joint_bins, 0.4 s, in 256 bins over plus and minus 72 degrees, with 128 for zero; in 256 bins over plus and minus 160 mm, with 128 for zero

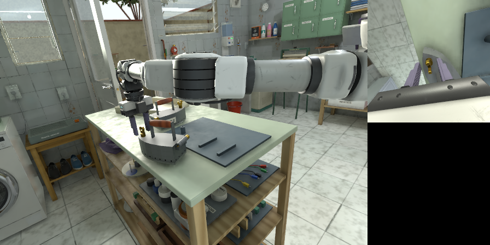R joints -40 95 92 61 85 91 170, 885 109 98, -1 0 -100, -19 -98 0, 41. Torso joints 681. Base. Camera 313 513 365, 62 -70 -35, -77 -62 -11

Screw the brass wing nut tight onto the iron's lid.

128 129 129 129 128 127 90 95 128 128 128 128
